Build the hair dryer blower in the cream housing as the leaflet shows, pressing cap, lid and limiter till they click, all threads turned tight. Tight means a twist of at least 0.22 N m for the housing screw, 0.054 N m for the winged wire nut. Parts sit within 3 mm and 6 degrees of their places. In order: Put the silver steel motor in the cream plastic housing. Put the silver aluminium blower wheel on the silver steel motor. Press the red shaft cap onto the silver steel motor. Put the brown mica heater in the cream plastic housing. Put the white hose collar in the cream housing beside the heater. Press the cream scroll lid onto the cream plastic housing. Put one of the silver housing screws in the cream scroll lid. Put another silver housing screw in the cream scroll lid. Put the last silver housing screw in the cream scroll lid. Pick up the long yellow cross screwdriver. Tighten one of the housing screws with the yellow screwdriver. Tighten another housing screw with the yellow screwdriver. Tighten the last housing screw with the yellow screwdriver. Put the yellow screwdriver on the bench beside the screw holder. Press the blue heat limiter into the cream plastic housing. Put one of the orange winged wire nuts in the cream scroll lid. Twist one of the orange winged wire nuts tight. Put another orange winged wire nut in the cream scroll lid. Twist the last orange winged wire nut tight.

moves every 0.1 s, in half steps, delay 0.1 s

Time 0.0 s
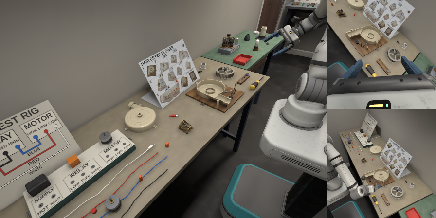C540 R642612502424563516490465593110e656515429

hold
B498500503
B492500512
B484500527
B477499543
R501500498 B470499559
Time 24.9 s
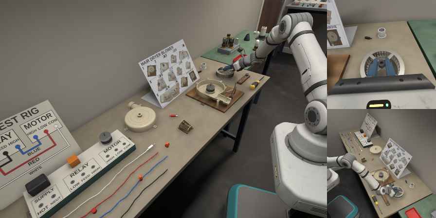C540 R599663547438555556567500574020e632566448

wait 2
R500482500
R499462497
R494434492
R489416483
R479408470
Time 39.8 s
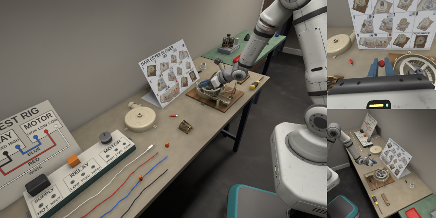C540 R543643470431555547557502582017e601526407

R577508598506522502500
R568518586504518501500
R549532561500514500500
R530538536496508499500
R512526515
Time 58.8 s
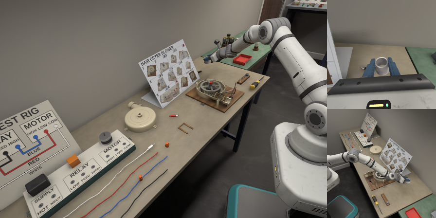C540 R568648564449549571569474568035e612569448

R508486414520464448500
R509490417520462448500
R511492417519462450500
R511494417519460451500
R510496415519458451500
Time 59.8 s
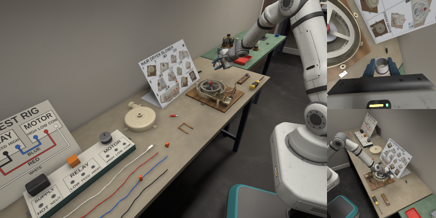C540 R574644521457569558468428562035e613537426

R511502419517452457500
R511504419516452459500
R511504419516450459500
R511504419517448462500
R511504419517448463500
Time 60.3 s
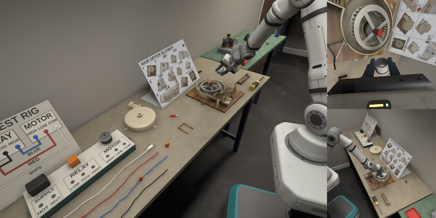C540 R576644500461577551423443527035e614528415

R510504421515448463500
R510504421515448463500
R510506421514448465500
R510506421513446467500
R509508423513444467500
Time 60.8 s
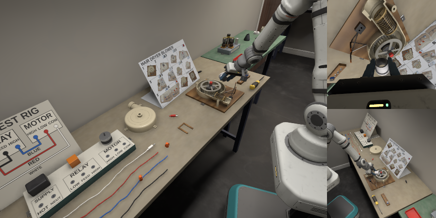C540 R579645479464582544407471479035e615521404

R510510421513444468500
R511514417510446470500
R512524409505450472500
R513536407500458477500
R509546431494474485500
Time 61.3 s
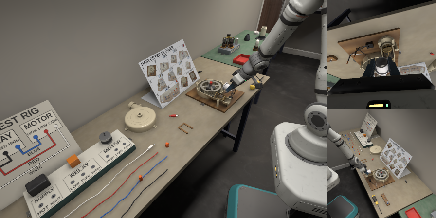C540 R581649457468588535424498436035e615517394

R505548461490488492500
R501534485
hold
R501500498
hold
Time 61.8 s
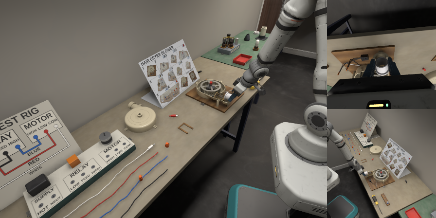C540 R582657450470591528429499429035e613518398

hold
R502504501
R504506501
R504510501
R502512501
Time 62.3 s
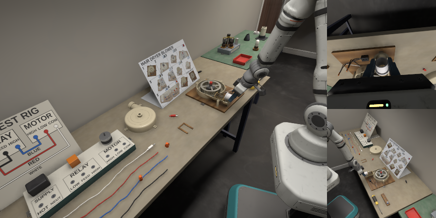C540 R583658450470591528429499429035e613519399

R501512498
R500510500
R500510500502502501500
R500512500
R500512500500500500500
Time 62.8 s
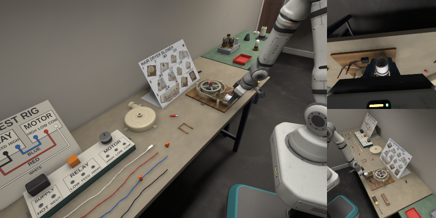C540 R583661450470591529429499430035e612520402

R500512500
R502510501
R500510500
R500510500
hold
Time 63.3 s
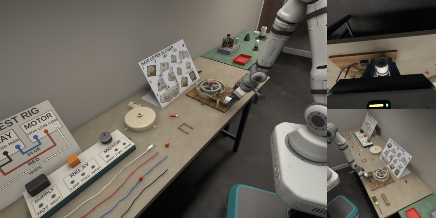C540 R583664450470591528429499430035e611522405

R500500500
hold
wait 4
R500500500500500500513
hold
hold
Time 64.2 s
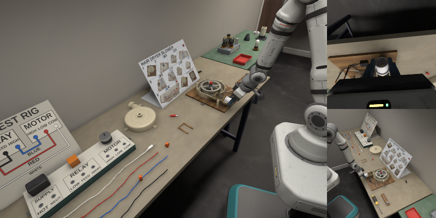C540 R583664450470591528429499430035e611523405

hold
hold
hold
R500472500
R492446497499500502500
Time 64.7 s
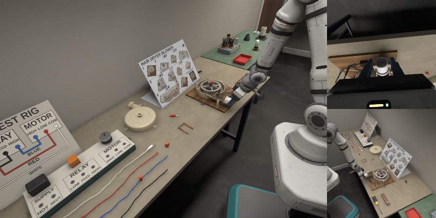C540 R583664450470591528429499430048e611523405

R458436492502500507500
R419444489501504515497
R398462491492520523500
R396478488481534530500
R403488488474542533500
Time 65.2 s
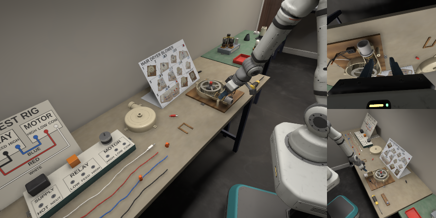C540 R566651448462588529423488437045e610517393

R407490487469546534500
R411494489468546531500
R413494489466544531500
R415496490465544528500
R415496488465544528500
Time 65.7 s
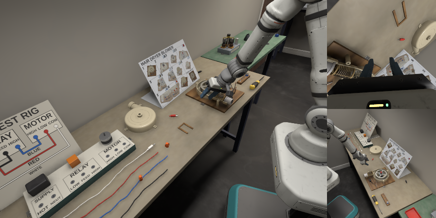C540 R542649445449583524414453479045e602519393

R415496488463544528500
R415496488461542527500
R417496489461540527500
R417496489459540526500
R417498489458540524500
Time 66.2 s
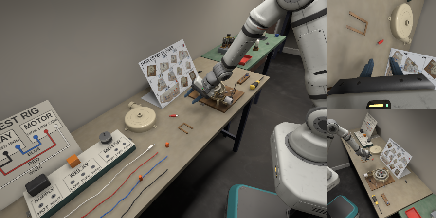C540 R520648442438576519430435529045e592524395

R417498489458540524500
R420500487456538523500
R422500488456538523500
R421500490455536521500
R421502490455536521500
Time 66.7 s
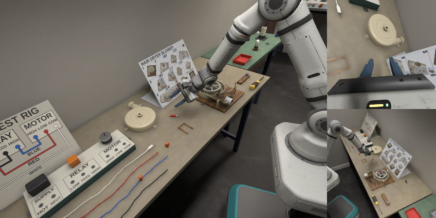C540 R499648439429569514461445574045e582530397

R421504490453536520500
R421506490451534519500
R422508488451532519500
R421514490451532519500
R415520490458526517500
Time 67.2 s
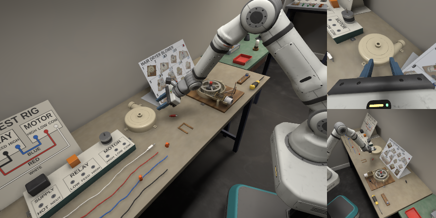C540 R478650437421561509495479598045e571538399

R411526493465520516500
R424528493479510512500
R446524498
R473514499
hold
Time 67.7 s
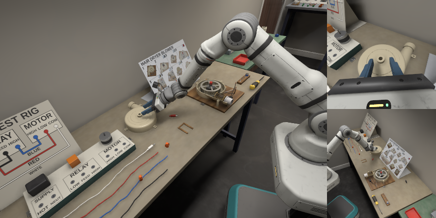C540 R459656435416554507508500600045e559551401

hold
R502498501
R497502501
R484514499
R470526494
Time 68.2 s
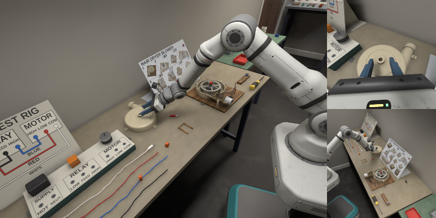C540 R459657435416554507508500600045e558552401

R468528495499500502500
R475522498
R489510501
R496502501500500500500
hold
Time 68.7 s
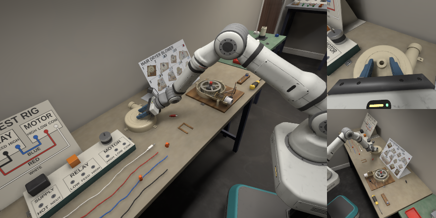C540 R452662435416554507508500600045e553559401

R500500500500500500460
R502500501500500500460
R502500501500500500460
R500498500500500500466
hold
hold
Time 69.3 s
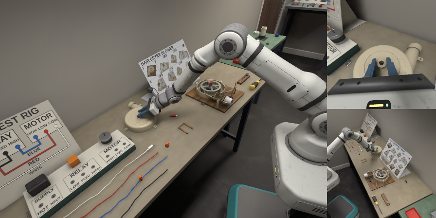C540 R453662435416554507508500600028e553559401

hold
hold
R502480501
R504456501
R506422502503496503500
R511400506511490506500
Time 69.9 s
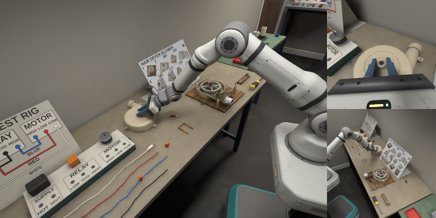C540 R453658435416554507508500600027e555556400

R518390510525478508500
R526400511537464510500
R533420513541456510500
R540442518542452508500
R551462524543452504500
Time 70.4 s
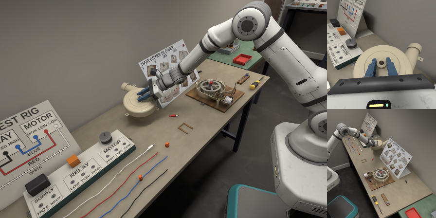C540 R458633437412547498486476596027e566542400

R558478528542450502500
R564488530540450499500
R566496531540450499500
R566498531540450499500
R566500531539448496500
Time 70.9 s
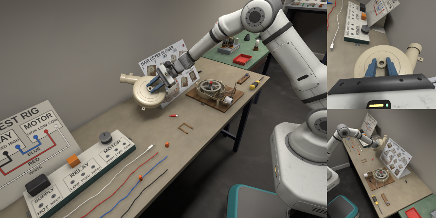C540 R473628444417551478449444565027e575540407

R567502533538448494500
R567502533536448493500
R566502531536446493500
R566504531535446491500
R567506533534446486500
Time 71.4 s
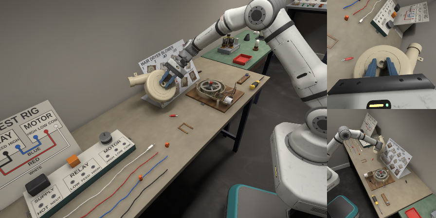C540 R490628452434565462426434513027e580541414

R566506535533446484500
R566504535531446483500
R568504536530446481500
R570504536527446475500
R570506536524446472500
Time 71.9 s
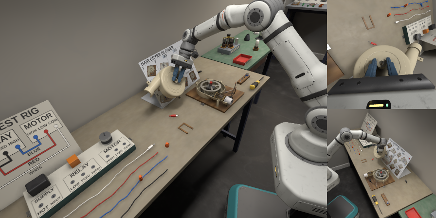C540 R508629461465584459425449458027e581544418

R570506536521448469500
R572504537520448467500
R573502540517450463500
R573502540514450458500
R573502540509454455500
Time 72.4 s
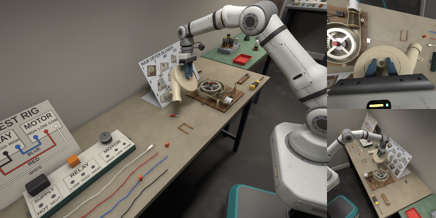C540 R527630471508595470444479420027e578548419

R573502540506456451500
R573500540503460448500
R572500542502462446500
R578504543498468444500
R582510545494474443500
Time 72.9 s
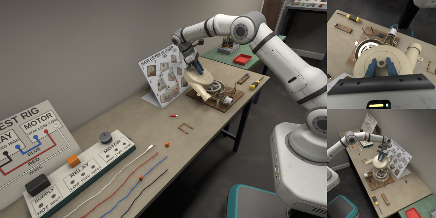C540 R547631482557581486475501403027e572556422

R579532542491484453500
R564554535491494465500
R540562520494498481500
R515556507
R501534498
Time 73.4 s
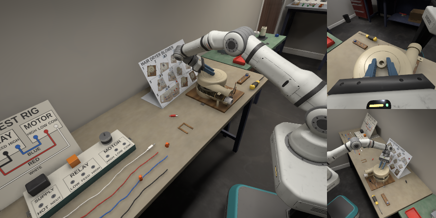C540 R565640491583555490488500401027e570571430

hold
hold
hold
R500500500
R498504499
R496508499
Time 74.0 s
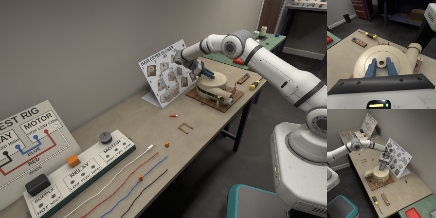C540 R565644491583555491489501401027e569573431

R494508498
R494510498499500497500
R496510499
R498510499
R500510500
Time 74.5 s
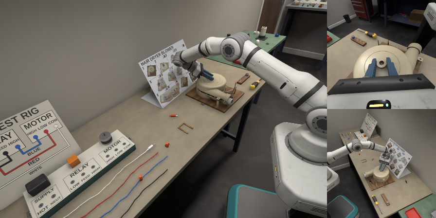C540 R564647491584554490488500401027e568576431

R503508499
hold
R500500500
hold
hold
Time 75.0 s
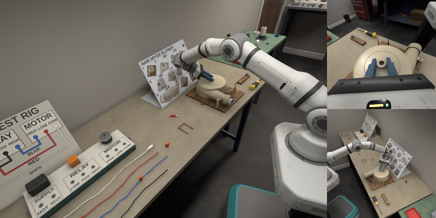C540 R564649491584554490488500401027e568577431

hold
R500502500502500501510
hold
hold
hold
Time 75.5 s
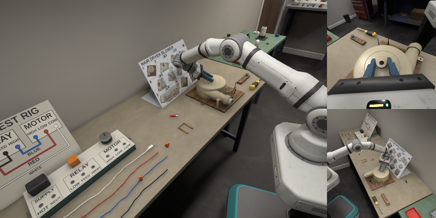C540 R564649491583554491488501401037e568577431

hold
R501502498
R501504498
R500506500
R502510501
R502514501
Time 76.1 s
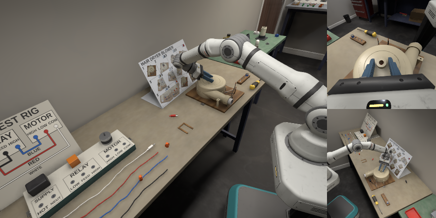C540 R564649491584554491488501401037e568577431

R500518500
R499522502
R500526500
R502528501
R502530501
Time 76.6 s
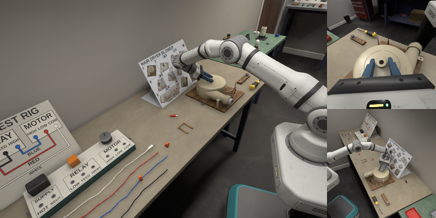C540 R564650491584553491488501401037e567579432

R499502504500500500500
R499502502499500502500
hold
hold
hold
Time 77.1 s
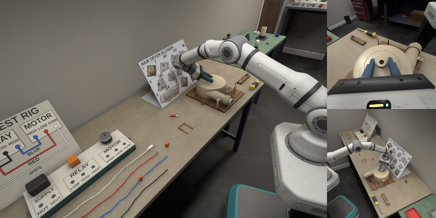C540 R564650491584553491488501401037e567579431

hold
R499480502499500504500
R502460507500498506500
R533462520500496513500
R571484533499492523485
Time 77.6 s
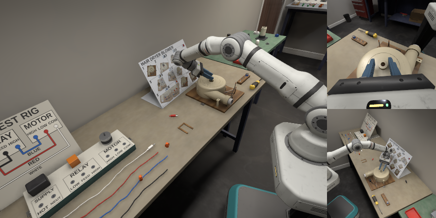C540 R564645492583556491489500401037e568575431

R595506543495488539500
R596522541496484549500
R591532537497482554500
R589534537497482554500
R589534537495482553500
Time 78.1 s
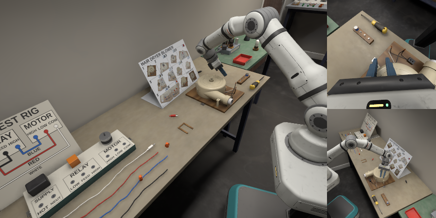C540 R587649502557582498503496400022e588555432

R587534536495482553500
R585538535497482554500
R583540535497484552500
R578542531497486546500
R569544528498486537500
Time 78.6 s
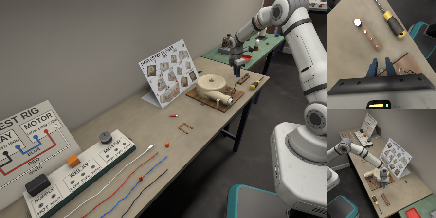C540 R610659511514599500520498402022e612547435

R549544519499490523500
R530542510499496510500
R511526504
hold
R500498500
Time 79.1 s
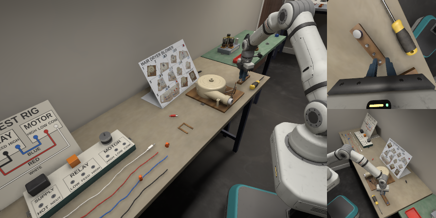C540 R619668515499600499525499403022e624553441

hold
R499502502
R499510504
R498518506
R498514506
hold
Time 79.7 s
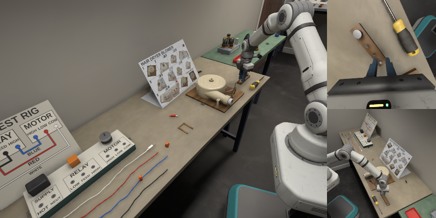C540 R619670515500600500525500403022e623554442

R500500500502500501500
R500500500502500501478
R500500500
hold
hold
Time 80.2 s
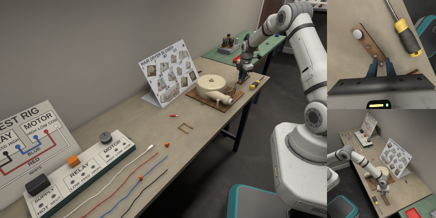C540 R619670516499600500525500403017e623555442

hold
hold
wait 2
R500482500
R498462499
R489438496500496500500
